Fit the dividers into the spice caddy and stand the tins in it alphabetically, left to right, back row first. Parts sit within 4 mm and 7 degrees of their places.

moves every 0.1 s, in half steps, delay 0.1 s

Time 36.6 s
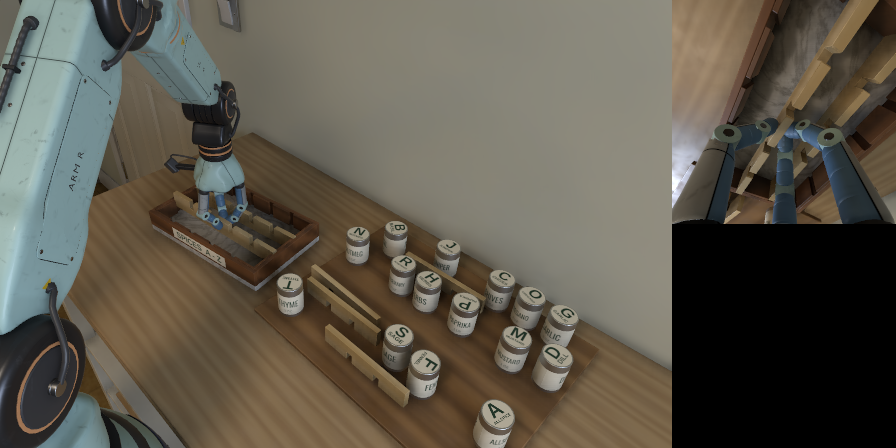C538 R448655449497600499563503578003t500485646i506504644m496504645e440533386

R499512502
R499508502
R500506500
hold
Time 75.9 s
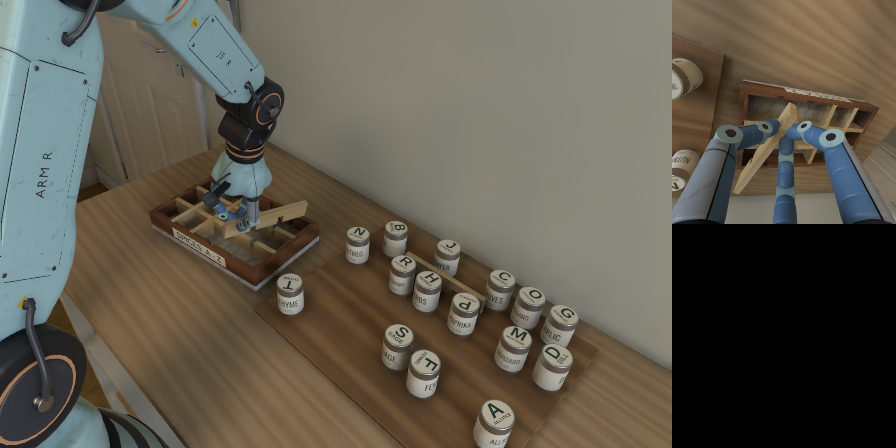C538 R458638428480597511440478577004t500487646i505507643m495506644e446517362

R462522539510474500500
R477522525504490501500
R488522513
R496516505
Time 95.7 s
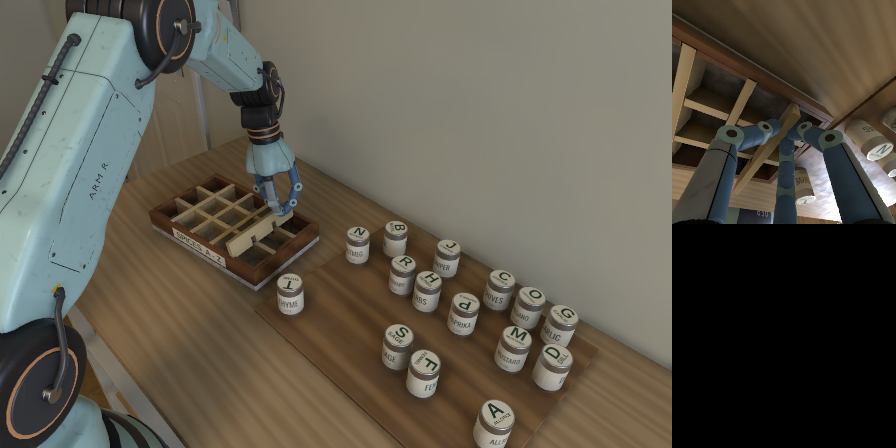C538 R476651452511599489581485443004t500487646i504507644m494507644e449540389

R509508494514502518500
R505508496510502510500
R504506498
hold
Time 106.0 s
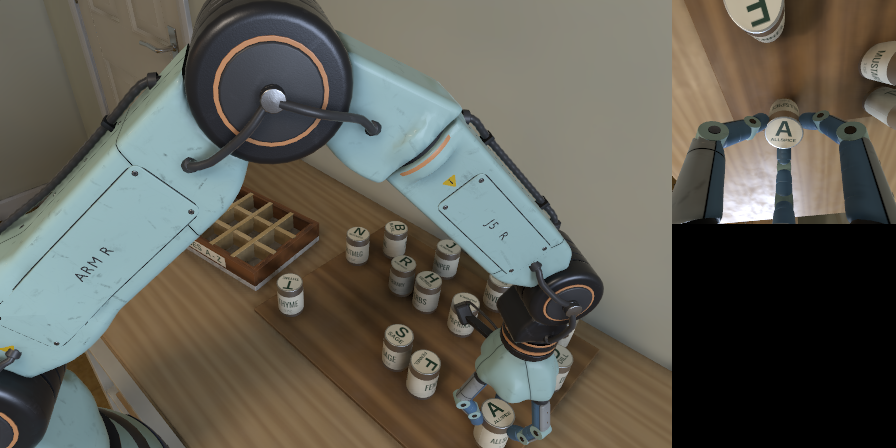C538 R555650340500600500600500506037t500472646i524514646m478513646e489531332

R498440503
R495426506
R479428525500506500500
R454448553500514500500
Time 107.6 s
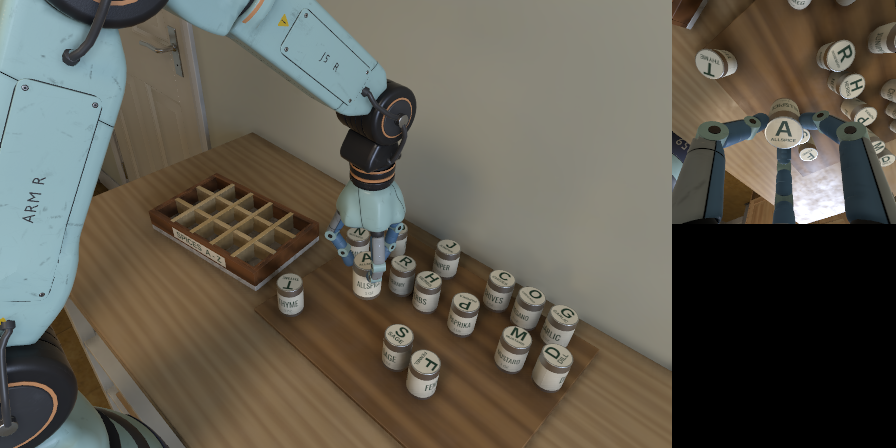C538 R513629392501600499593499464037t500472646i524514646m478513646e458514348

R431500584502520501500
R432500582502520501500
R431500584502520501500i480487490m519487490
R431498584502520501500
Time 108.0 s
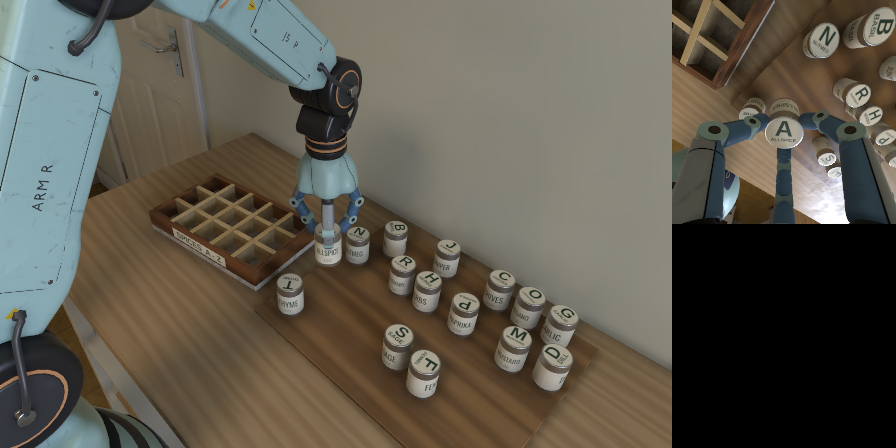C538 R497629410501600499587499450037t500472646i524514646m478513646e454515355

R430500582502518501500
R428500584502518501500
R432500582502520501500
R431500584502520501500
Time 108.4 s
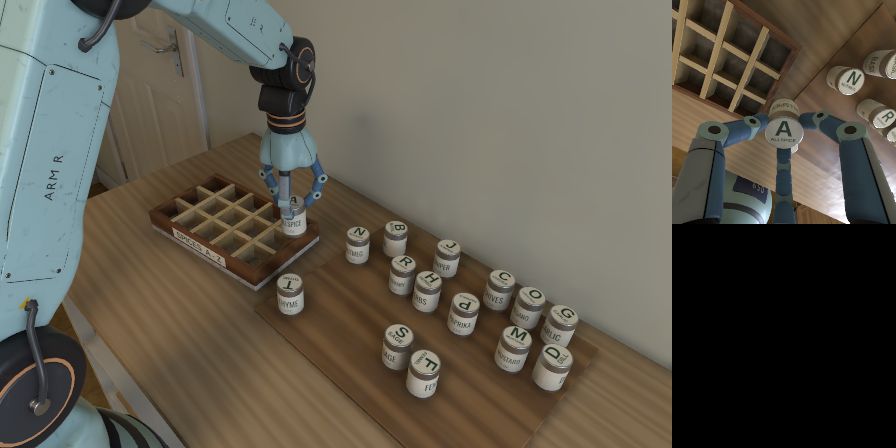C538 R480629431501600499577499436037t500472646i524513646m478512646e448520367

R431500584502520501500
R431500584502520501500
R428498584502520501500
R428498584502520501500
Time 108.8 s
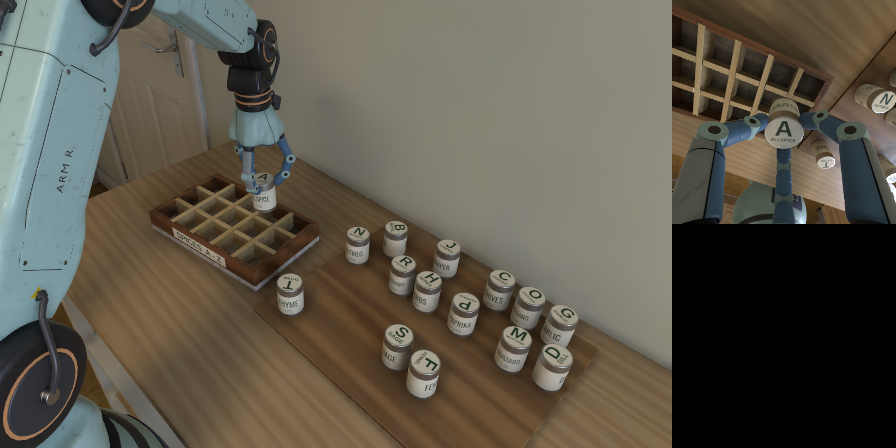C538 R467629447501600499568499427037t500472646i524513646m478512646e445524375

R432500582502520501500
R432502582502520501500
R435502579502518501500
R438504574502516501500
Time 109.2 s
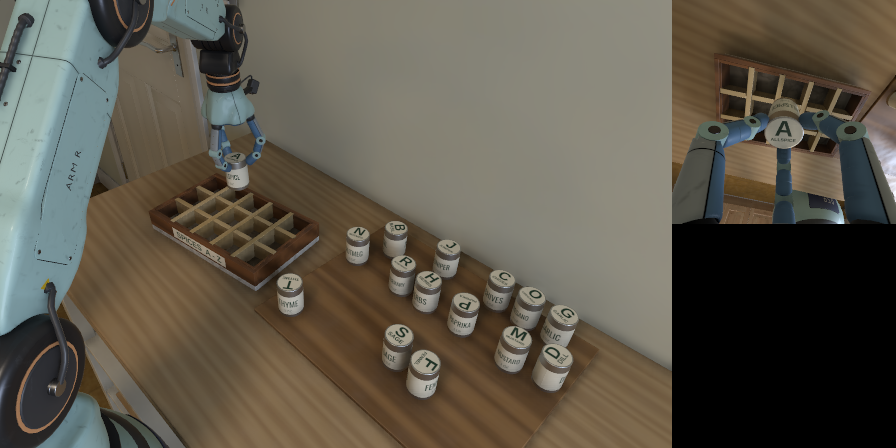C538 R452629466500600499556499417037t500472646i524513646m478512646e439533387

R449508562502514501500
R460510548502512501500
R471510533501510498500
R482510521501506498500
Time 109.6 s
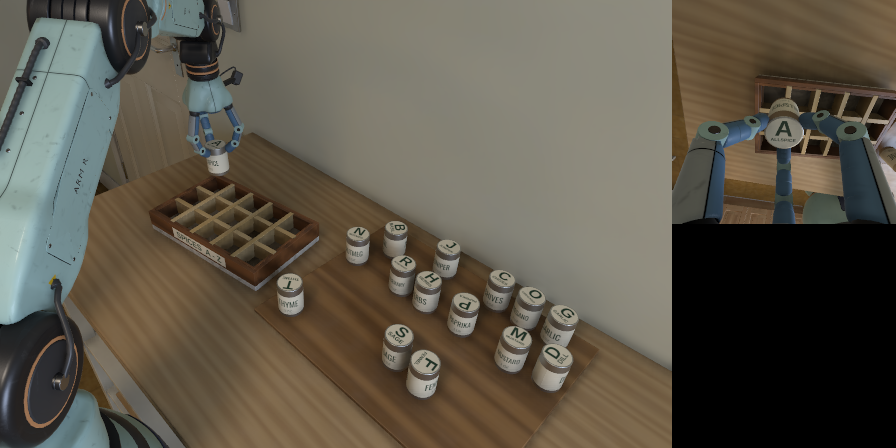C538 R441631480500600499546499411037t500472646i524513646m478512646e434545396

R492510511
hold
R500500500
hold
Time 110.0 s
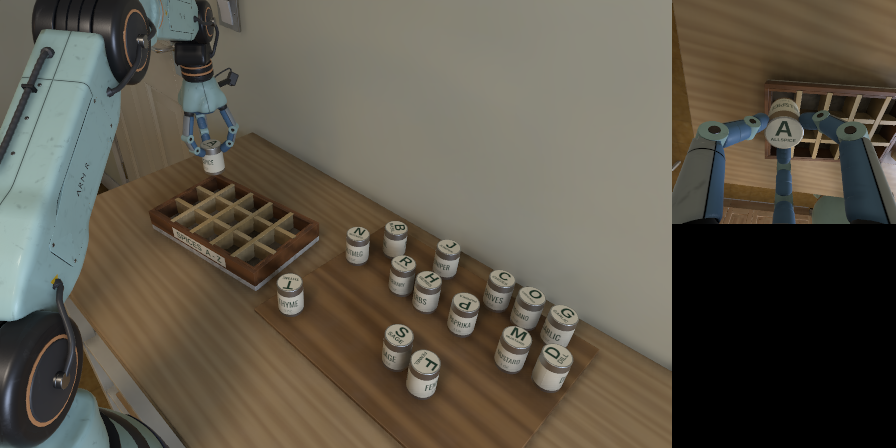C538 R438633483501600500544499410037t500472646i524513646m478512646e432548399

hold
R497512498500502500500
R496524495
R496532495t500518492i481486490
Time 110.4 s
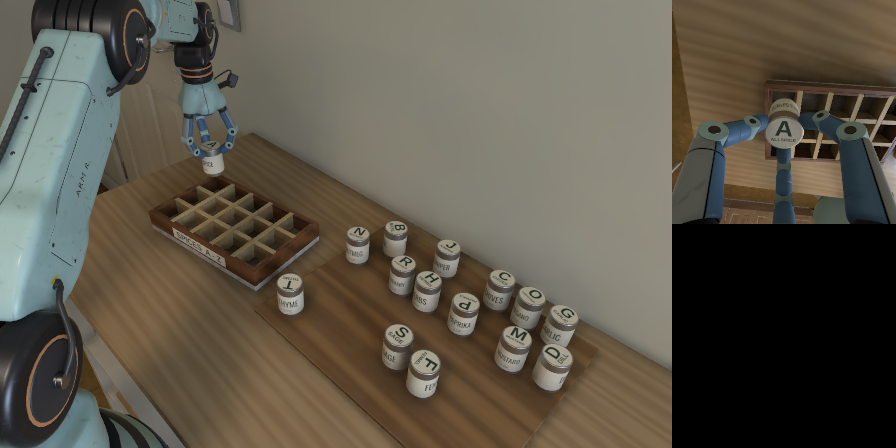C538 R438634483500600500543499410037t500472646i524513646m478512646e432548399

R498532499
R500526500
R500520500
R500518500
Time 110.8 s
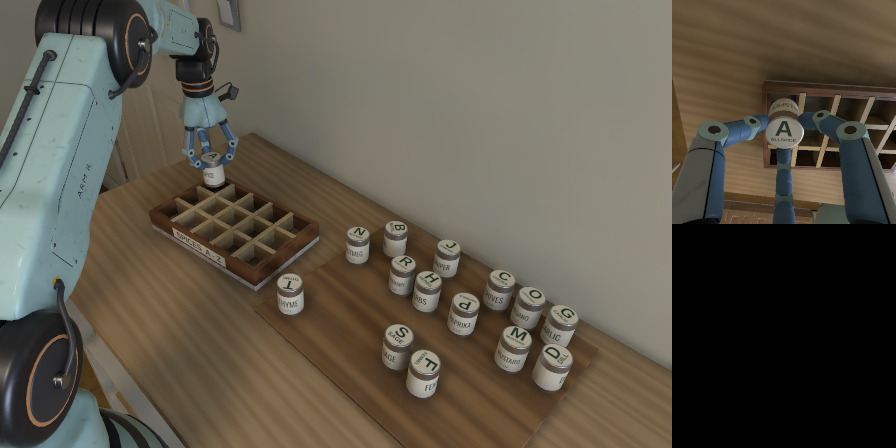C538 R437640482501600500543499410037t500472646i524513646m478512646e432550400

R500516500
R500520500
R500524500
R500526500
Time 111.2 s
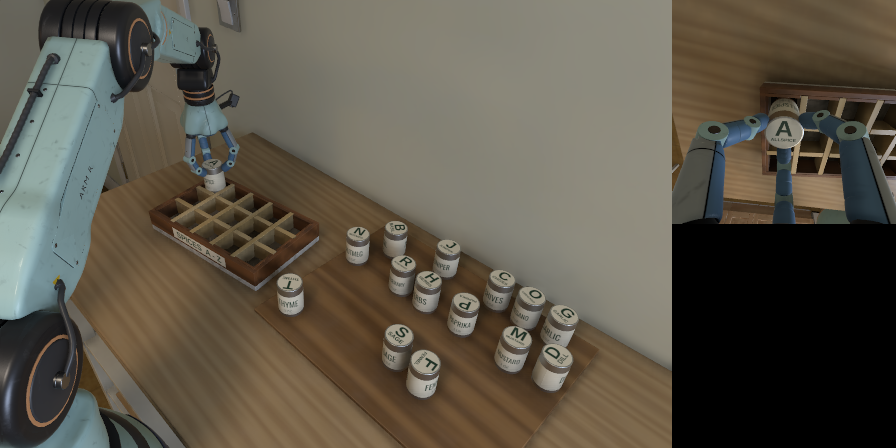C538 R437645482500600500543499410037t500472646i524513646m478512646e432551401

R500524500
R500518500
R500512500
R500508500
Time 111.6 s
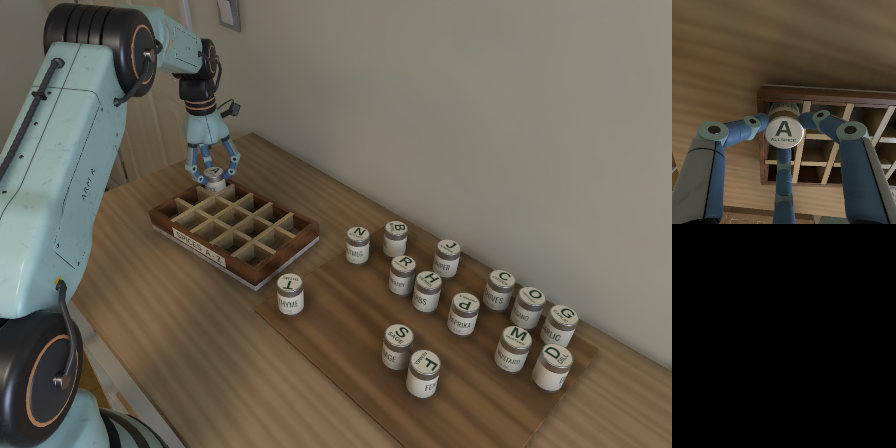C538 R437649482501600500543499410037t500472646i524513646m478512646e433553402

hold
hold
R500500500
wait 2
Rt500509497i490493496m509493496
Rt500500501i499500500m501500500
Rt500498500i502501500m498501500
Rt500496500i503502500m497502500
Ri503501500
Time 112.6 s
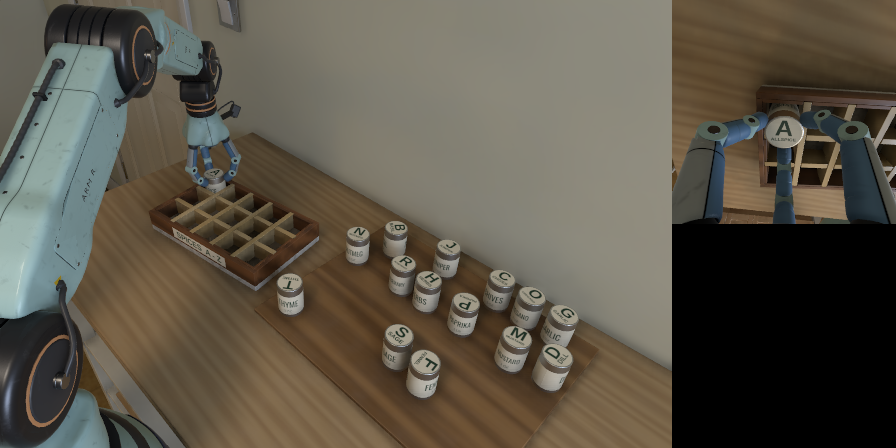C538 R437650482500600500543500410042t500470647i526514646m477514646e433554402

Rm498501500
Ri501501500m496502500
hold
Rt500499500
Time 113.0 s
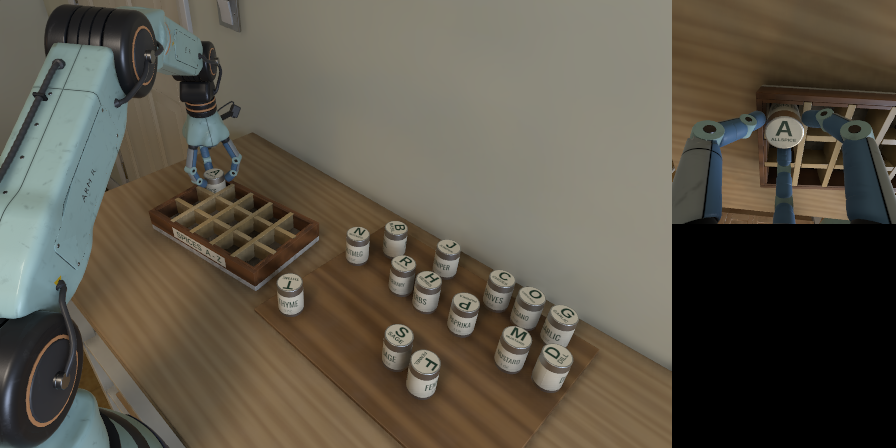C538 R437650482501600500543500410047t500468646i528515646m474515646e433554402

Ri501501500
R500496500
R500486500
R503472500
R504460498500498500500
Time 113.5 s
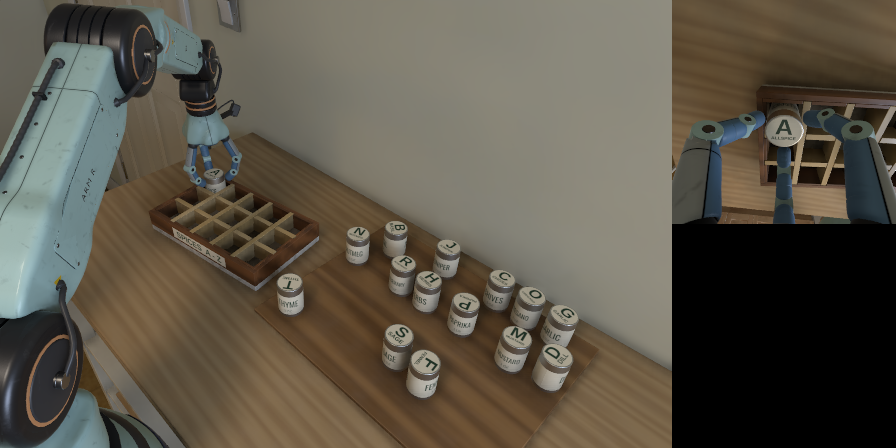C538 R437648482501600500543500410050t500467646i529516646m472516646e433552401

R520458490500494500500
R545462479500488500500
R570474469499484502500
R587486462500480500500
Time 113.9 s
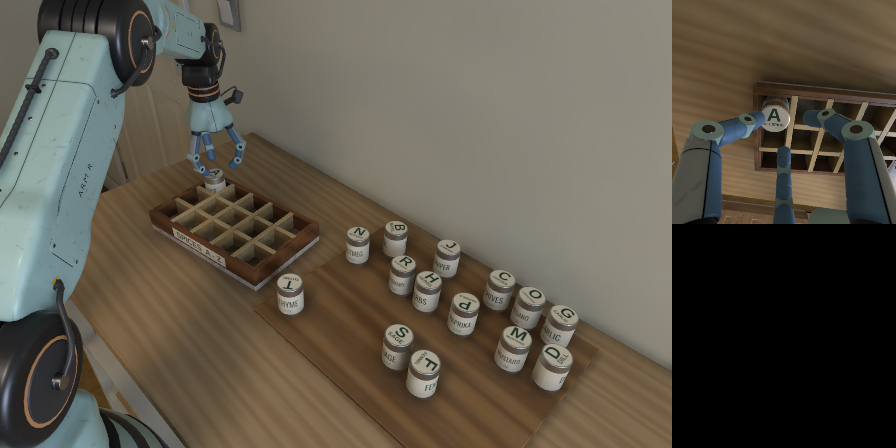C538 R444640479500600500549500413050t500467646i529517646m472516646e437546397

R592496459498478499500
R595498458498478499500
R595500458500478500500
R595500458500480500500
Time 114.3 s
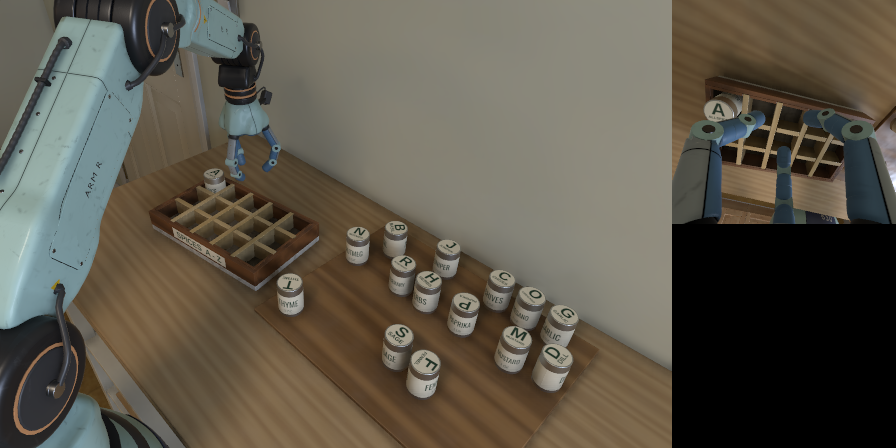C538 R462639471500600500561500421050t500467646i529517646m472516646e444542393

R594500457498480499500
R594500457498478499500
R592500459500478500500
R594500460500480500500
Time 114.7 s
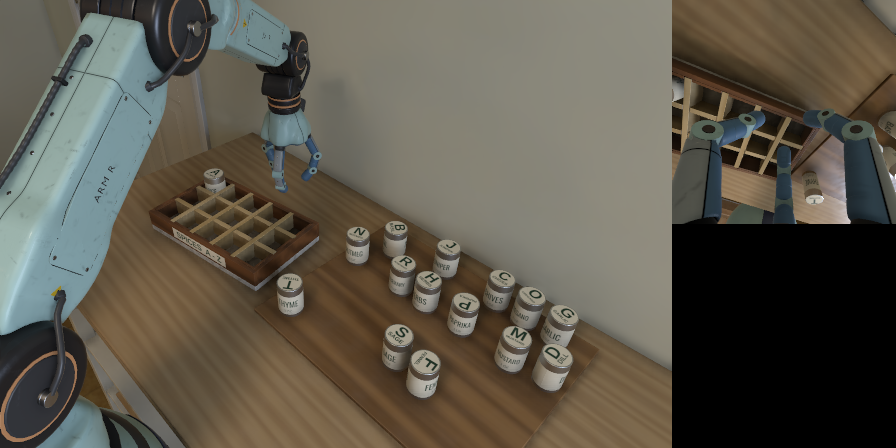C538 R482639461500600500573500432050t500467646i529517646m472516646e454540387

R592500459498480499500
R594500457500478497500
R594500457501478498500
R592500459500480500500
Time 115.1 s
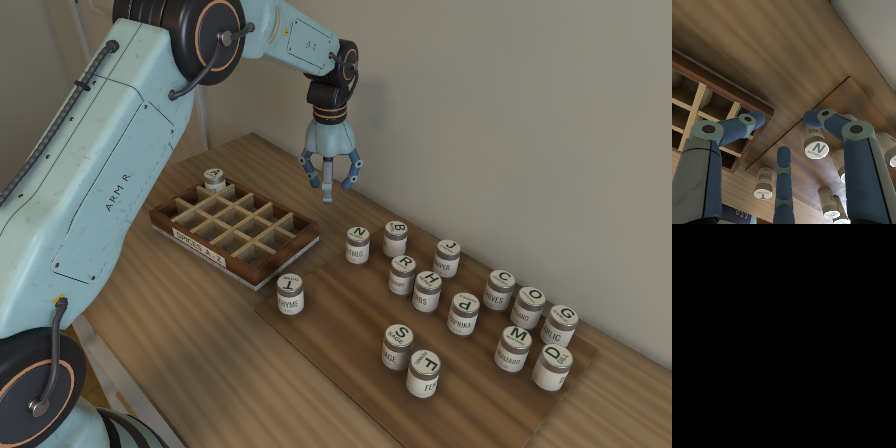C538 R503639452500600500583500444050t500467646i529517646m472516646e463540383

R588502461498480499500
R582504463498482499500
R571506468500484500500
R555506476500488500500
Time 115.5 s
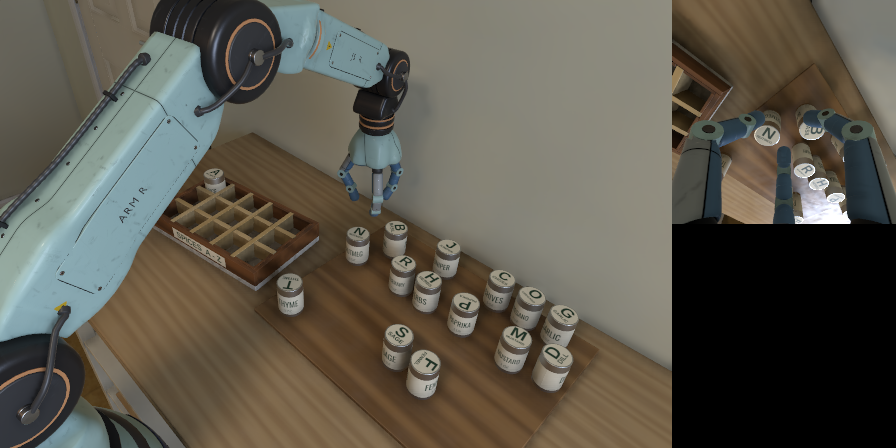C538 R522639443500600500590500457050t500467646i529517646m472516646e472544379

R539508484498490499500
R524510491500494497500
R515510493501496498500
hold
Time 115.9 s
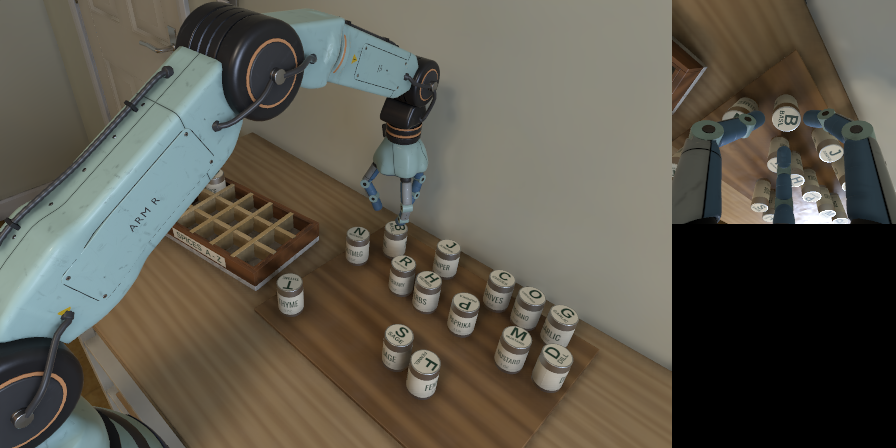C538 R532641439500600500594500465050t500467646i529517646m472516646e477547378

R500500500500500500500
hold
hold
hold
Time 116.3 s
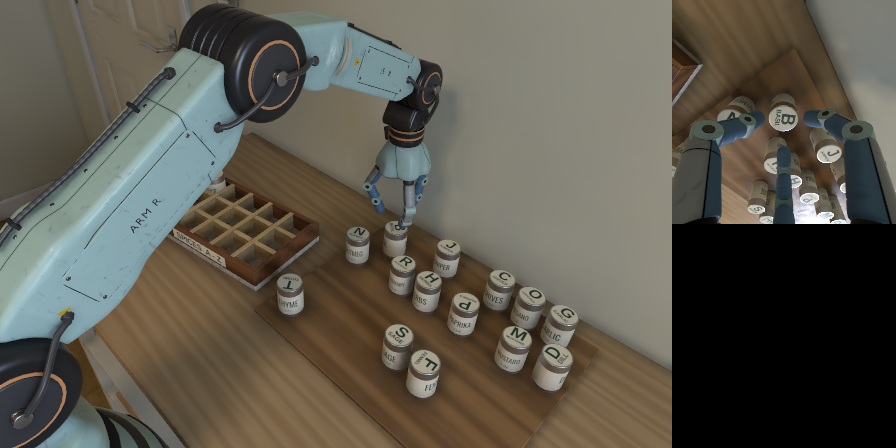C538 R532641439500600500594500465050t500467646i529517646m472516646e478548378

R500514497
R501530496
R501534496
R501530498
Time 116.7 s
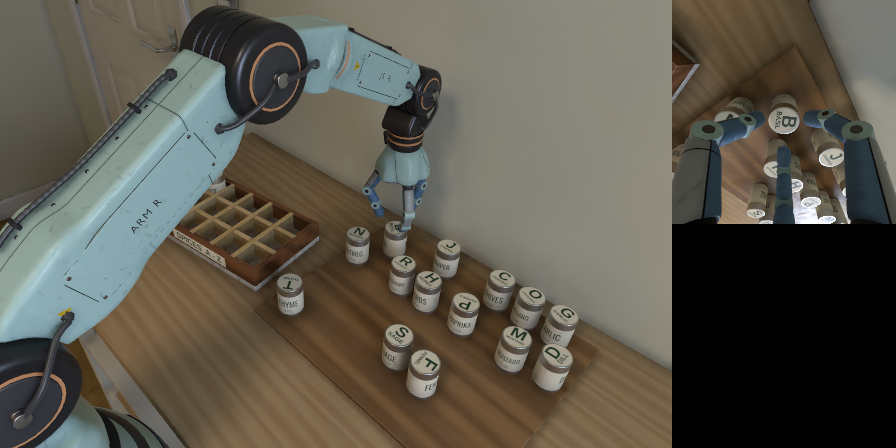C538 R532644438500600500594500465050t500467646i529517646m472516646e478549378

R500526500
R500522500
R500512500
R500508500
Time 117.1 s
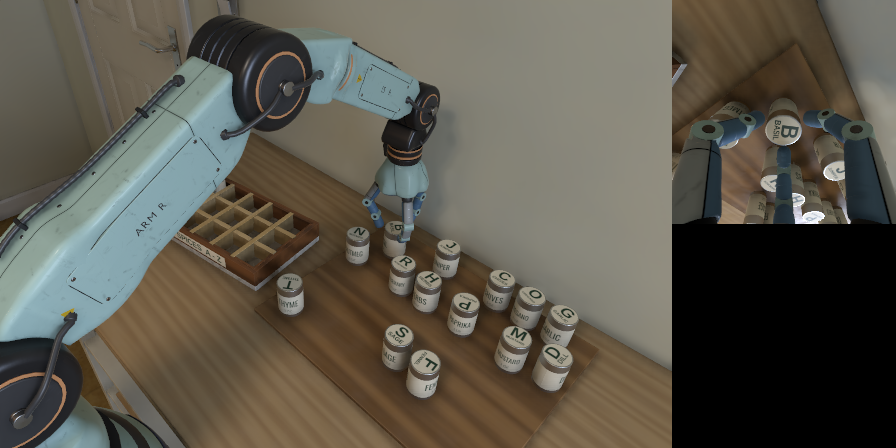C538 R532650438500600500594500465050t500467646i529517646m472516646e479551379

hold
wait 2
Rt500504500i496498500m503498500
hold
Rt500504500m503498500
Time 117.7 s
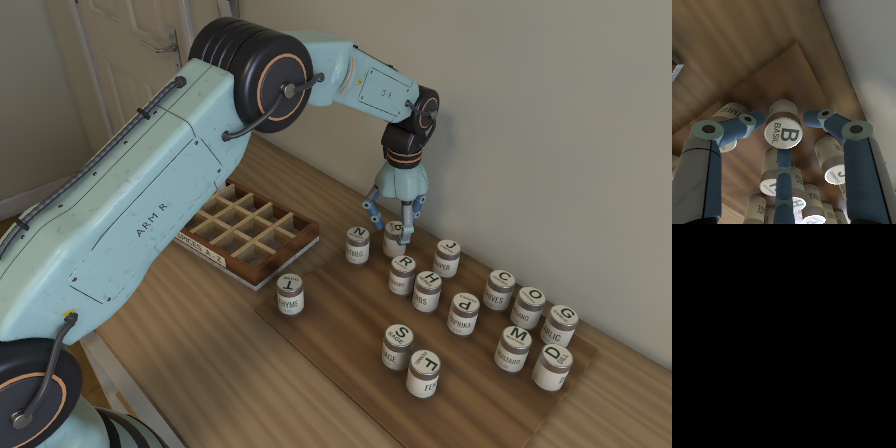C538 R532651438500600500594500465049t500467646i529516646m472516646e479551379

Rt500504500i496498500m503498500
Rt500504500i496498500m503498500
Rt500499500m499500500
Rt500503499i496498499m504498499
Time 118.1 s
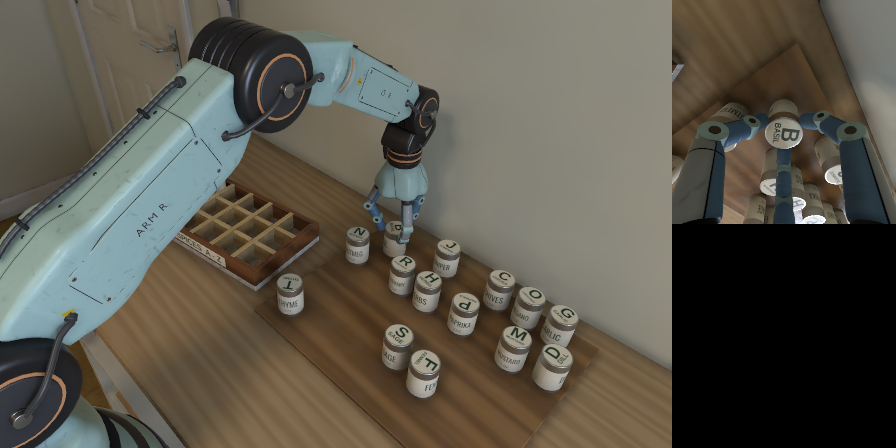C538 R532651438500600500594500465041t500472647i525514647m475514647e479551379

Rt500510496i488493495m512493495
Rt500517494i482489491m521489491
Rt500517493i480488489m522488489
hold
Ri480489490
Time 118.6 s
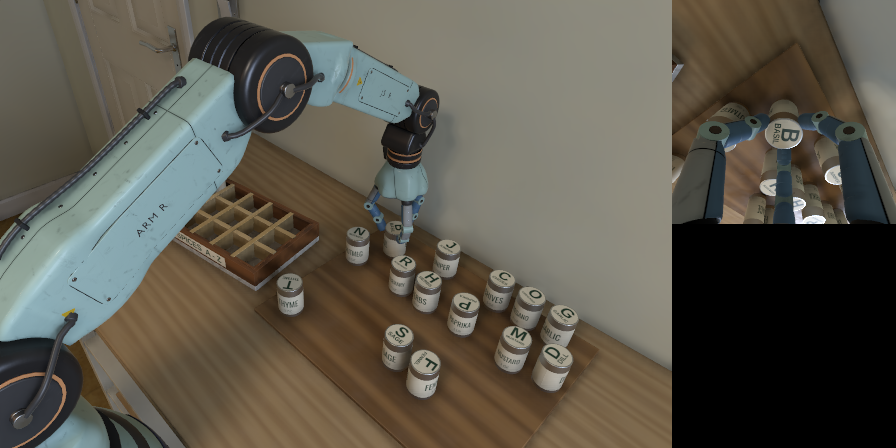C538 R532651438500600500594500465038t500473646i523513646m476514646e479551379

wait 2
R500494500
R500484500
R498470499
R498456499
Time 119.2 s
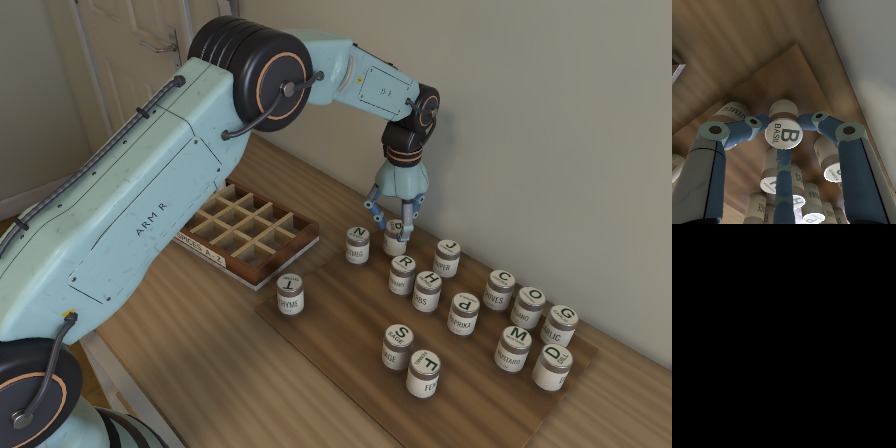C538 R532649438500600500594500465037t500473646i523513646m476514646e479550379

R496440502
R490426503500498500500m520487490
R468426514500490500500
R435446527500478500500
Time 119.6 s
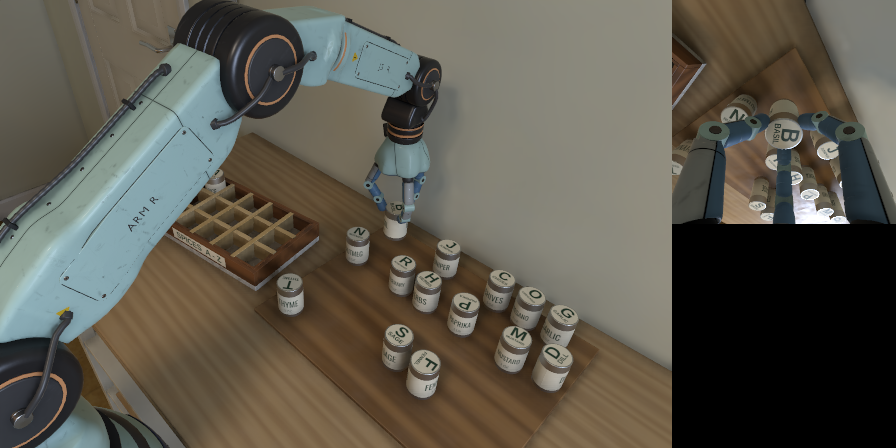C538 R531637438500600500594500466037t500473646i523513646m476514646e477545377

R411470537497470500500
R399486543497468500500
R399496543500470500500
R399498543502470501500
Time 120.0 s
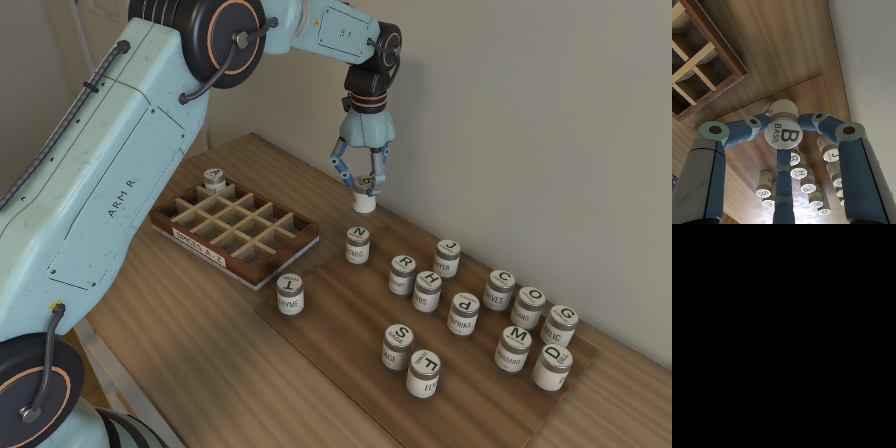C538 R514629446500600499599499485037t500473646i523513646m476514646e467538378

R398500541500468503500
R396500543499468502500
R399500543500470500500
R400500541500470500500
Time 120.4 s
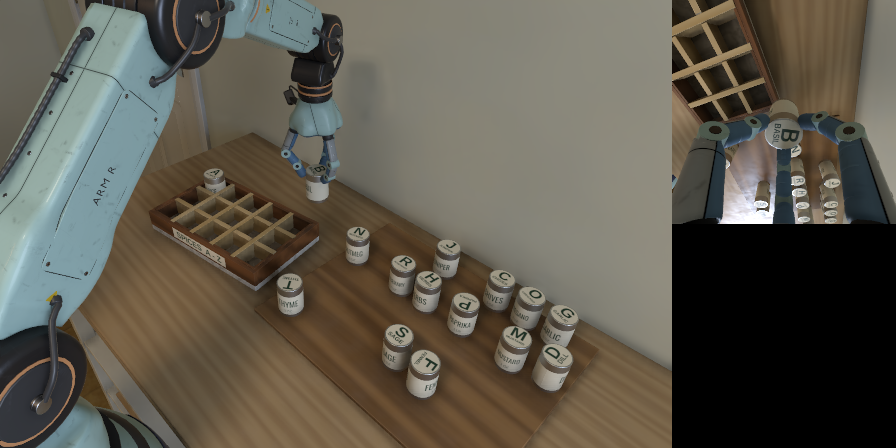C538 R491629455500600499600500509037t500473646i523513646m476514646e456535382

R399500540500468500500
R398500541502468501500
R402502542500470503500
R411504537499474502500
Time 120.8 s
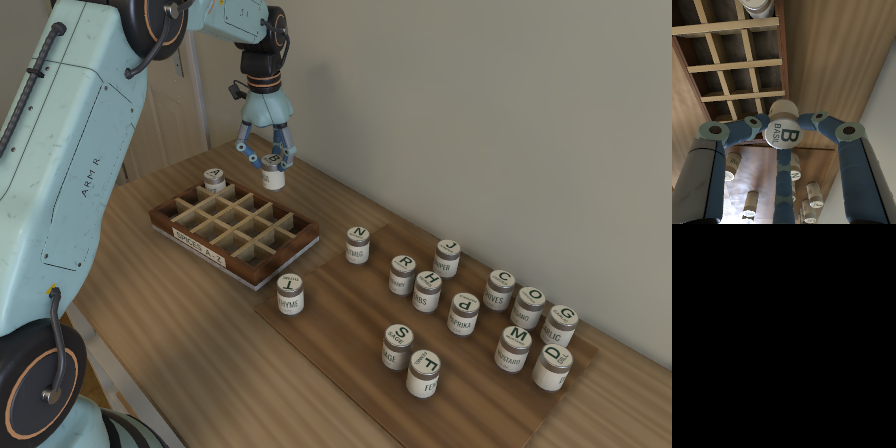C538 R469629465501600500595499533037t500473646i523513646m476514646e446535386

R426506530500478500500
R439508525502480501500
R458510516502486501500
R475512511500492500500
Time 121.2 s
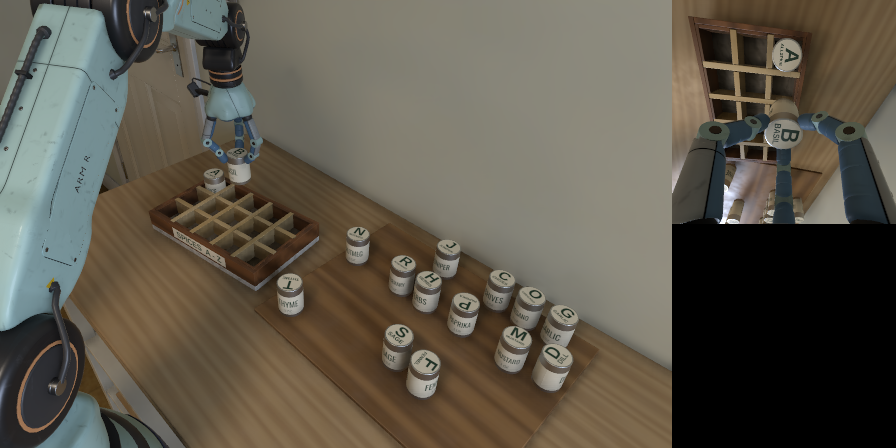C538 R453630472501600500587500549037t500473646i523513646m476514646e439538391

R485510507500496500500
hold
hold
hold
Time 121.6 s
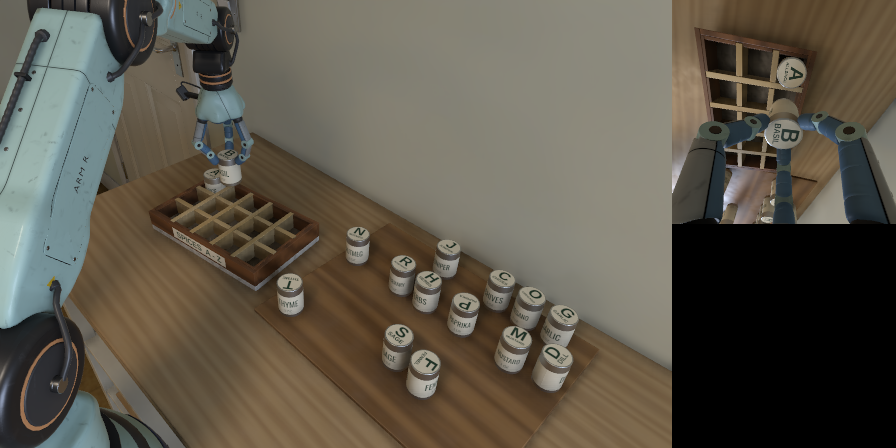C538 R449632473501600500585500553037t500473646i523513646m476514646e438540392

R502510501500502500500
R499522504500504500500
R499530504
R500532500
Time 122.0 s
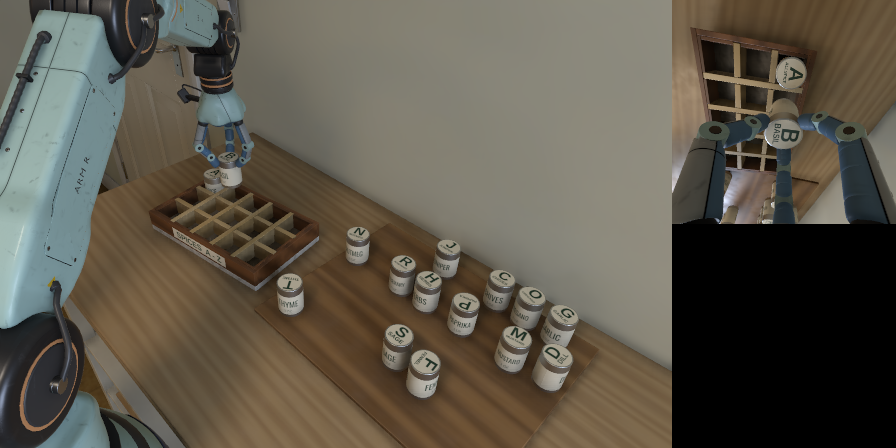C538 R449635474501600500586500551037t500473646i523513646m476514646e438541393

R501526498
R500518500
R500518500
R500518500
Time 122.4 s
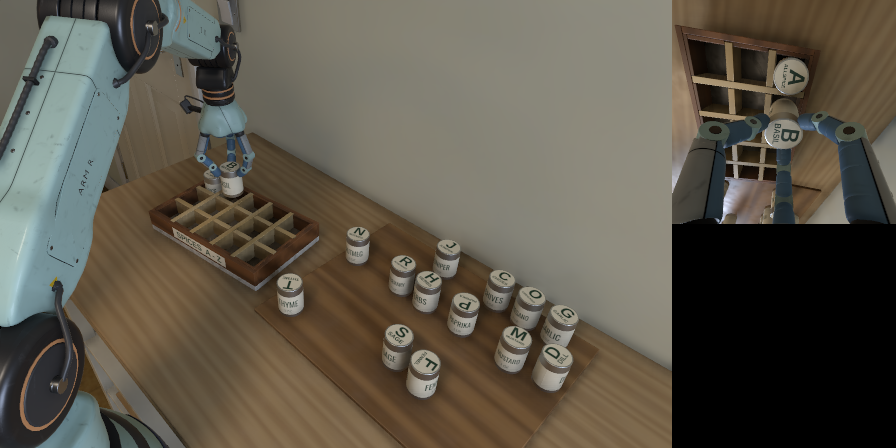C538 R449640474501600500586500551037t500473646i523513646m476514646e438543395

R500520500
R500524500
R500526500
R500524500
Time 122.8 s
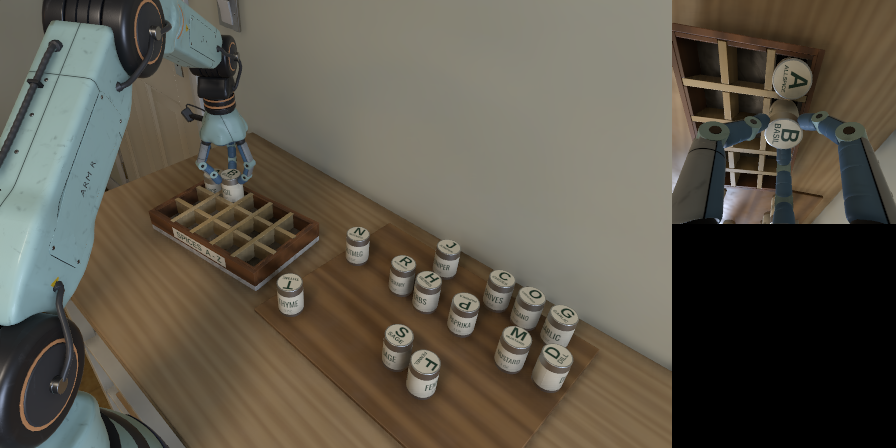C538 R449645474500600500586500551037t500473646i523513646m476514646e438545396

R500518500
R500512500
R500506500
hold
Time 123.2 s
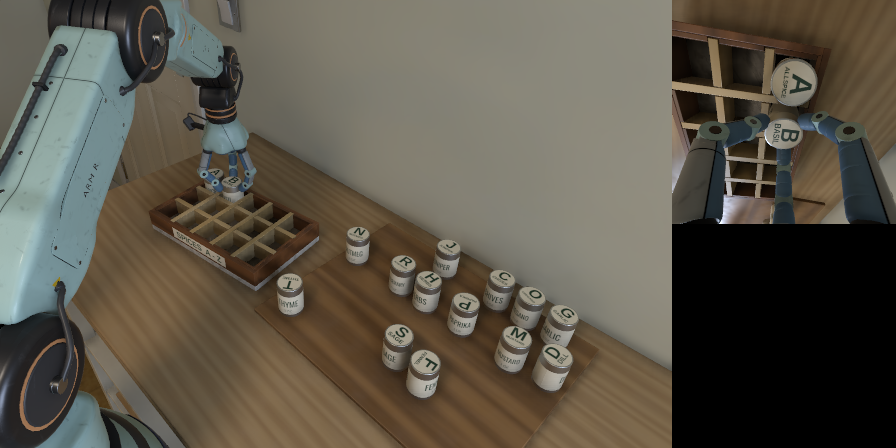C538 R449649474501600500586500551037t500473646i523513646m476514646e438547397

R500500500
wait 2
Rt500508497i490494496m511493496
Rt500501500i499500500m501500500
Rt500498500i502501500m498501500
R500502500t500496500i503502500m497502500
Ri503501500m497501500
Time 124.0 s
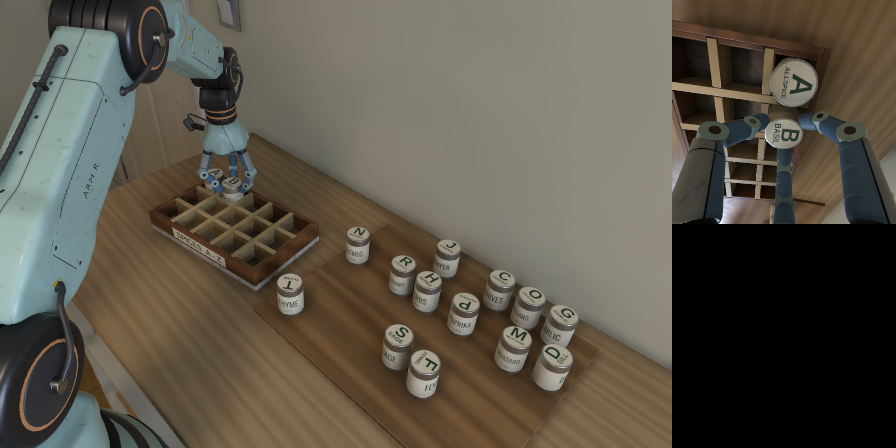C538 R449650474501600500586500551041t500472646i525514646m474515646e438547397

Ri502501500m498501500
Rt500498500i502501500
Ri502501500m499501500
Rt500498500i502501500
Rm499501500
R500494500
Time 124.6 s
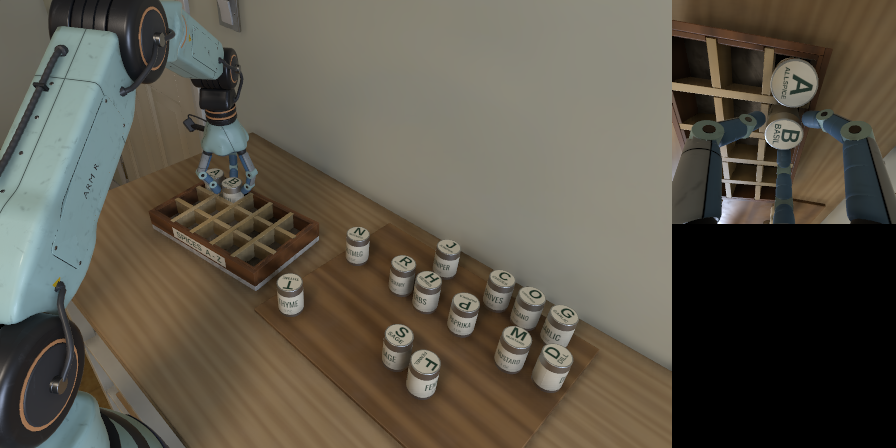C538 R449650474501600500586500551049t500467646i528516646m472516646e438547397

R500484500
R503472500500498500500
R508460496500496500500
R523458485500492500500
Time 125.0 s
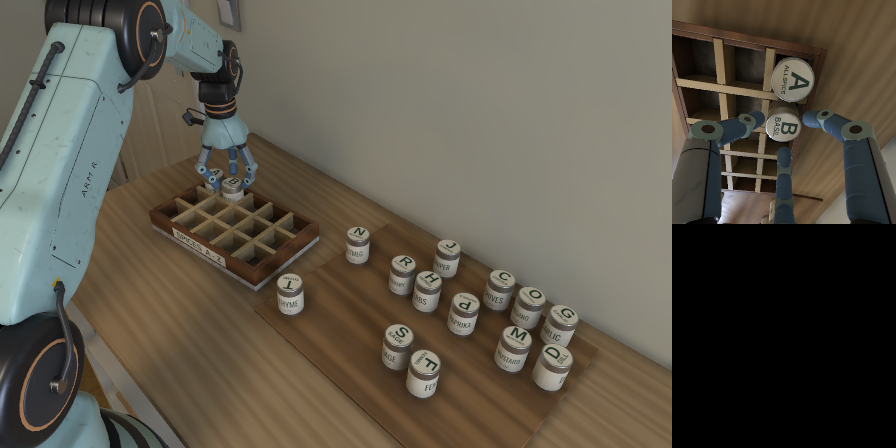C538 R449646474501600500585500552050t500467646i529516646m471517646e438545396

R547464473500486500500
R571478460498482499500
R586490454498478499500
R594496450500476500500
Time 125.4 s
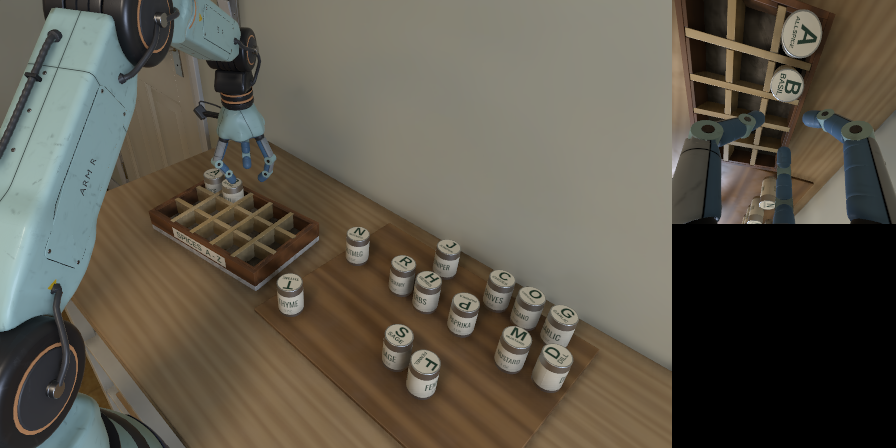C538 R461639467501600500579499561050t500467646i529516646m471517646e442539391

R593498447499476502500
R592498449498478499500
R592500449498478499500
R592500449498476499500
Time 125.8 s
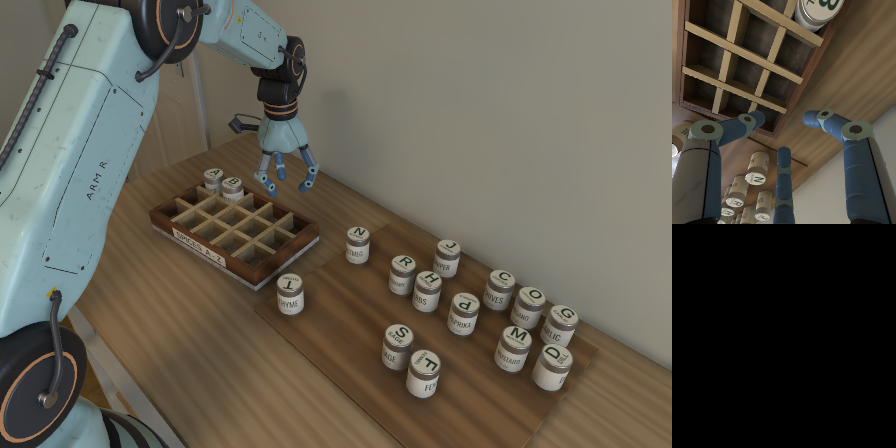C538 R481638455500600500567500574050t500467646i529516646m471517646e452535384

R592500449498476499500
R592502449500476500500
R592502449500478500500
R592500449498478499500
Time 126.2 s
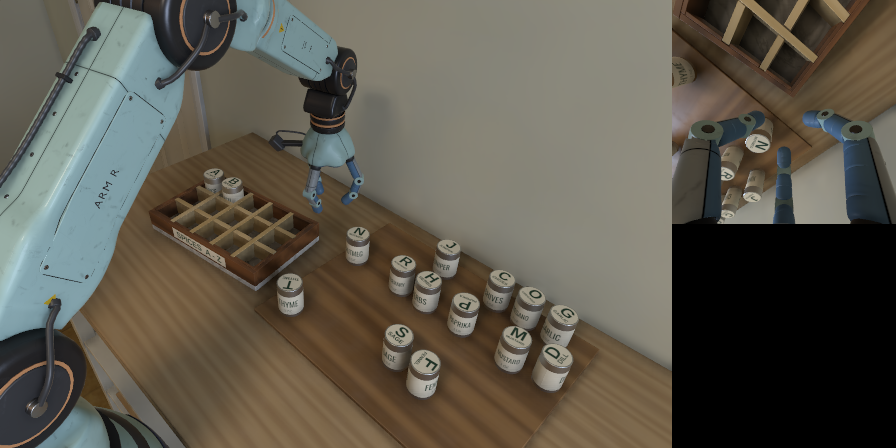C538 R502639444500600500552500585050t500467646i529516646m471517646e461534379

R593500447498476499500
R591500450498476499500
R594500450500476497500
R594500450501476498500
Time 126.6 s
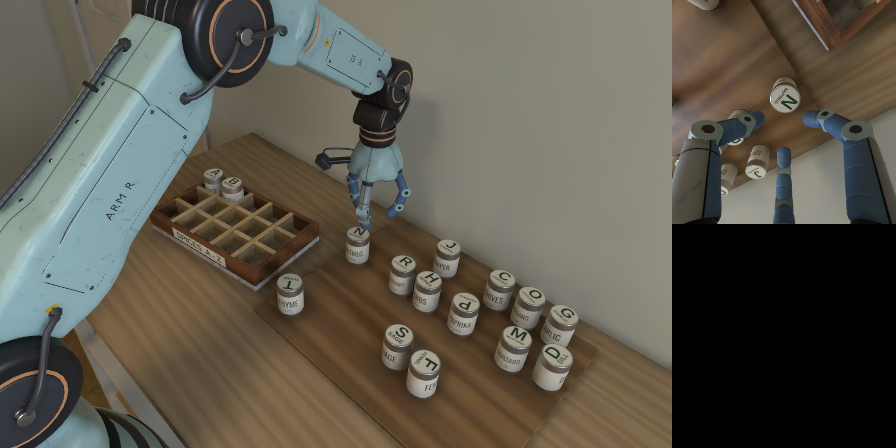C538 R522639432500600500536500593050t500467646i529516646m471517646e470536374

R593500447500476500500
R593500447498478499500
R592500449498478499500
R592500449498476499500
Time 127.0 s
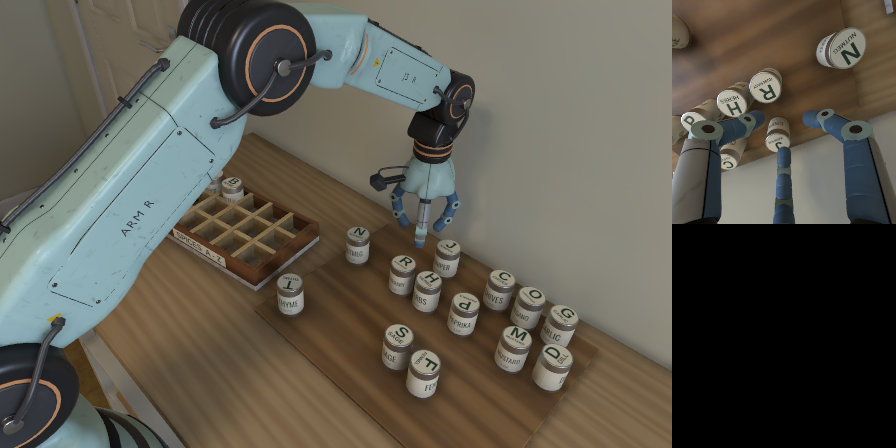C538 R545639419500600500517500599050t500467646i529516646m471517646e483543368

R592500449498476499500
R588502451501478498500
R580504455501480498500
R568506461498482499500
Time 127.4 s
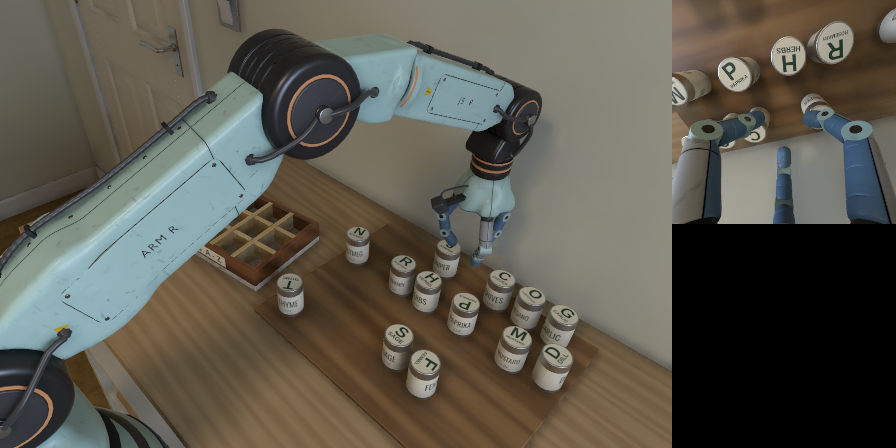C538 R562639409499600500501500600050t500467646i529516646m471517646e491550365

R555508469498486499500
R540508480500490500500
R525510486501494498500
R513508492
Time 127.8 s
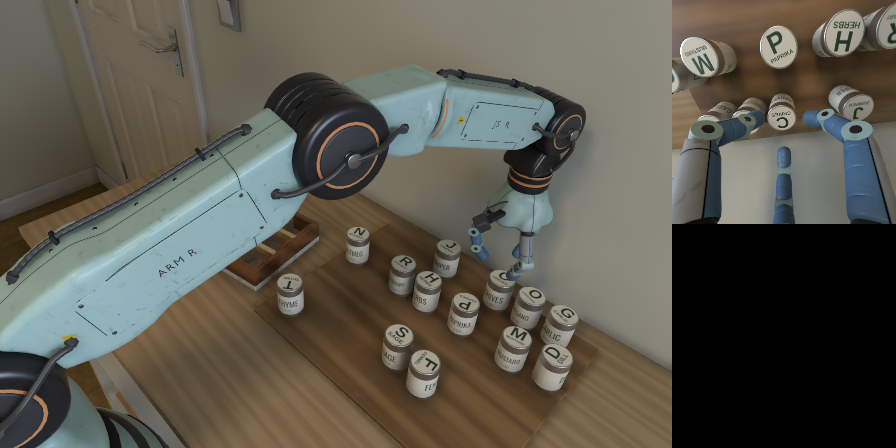C538 R573640403499600500491500600050t500467646i529516646m471517646e499560362

R504504498498498499500
R502500501
R500500500500500500500
R500500500
